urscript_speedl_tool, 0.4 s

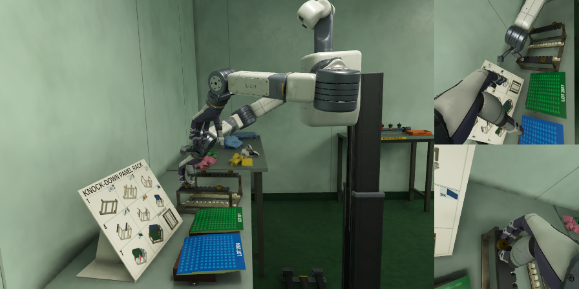R -144 382 1310, 0 100 -2, -74 1 68, 17, tips 13 29 124, 24 63 125, 6 60 124, -10 43 56, -22 42 51. L -26 161 1024, 0 100 0, 57 0 -82, 96, tips 15 12 123, 21 -106 124, 4 -106 125, -13 -107 122, -28 -104 102. Base. Camera 1336, -1 16 99, 100 5 0

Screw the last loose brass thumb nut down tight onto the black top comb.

speedl(in_tool([0.000, -0.002, 0.000, -0.02, 0.00, 0.36]), a=5) # right
rq_move(248) # right
set_thumb([0.003, 0.002, 0.000]) # right
set_index([0.000, 0.000, 0.000]) # right
set_middle([0.000, 0.000, 0.000]) # right
set_ring([0.000, 0.000, 0.000]) # right
set_little([0.000, 0.000, 0.000]) # right
speedl(in_tool([0.000, 0.000, 0.000, 0.00, 0.00, 0.00]), a=5) # left
rq_move(0) # left
set_thumb([0.000, 0.000, 0.000]) # left
set_index([0.000, 0.000, 0.000]) # left
set_middle([0.000, 0.000, 0.000]) # left
set_ring([0.000, 0.000, 0.000]) # left
set_little([0.000, 0.000, 0.000]) # left
set_base([0.000, 0.000, 0.000])
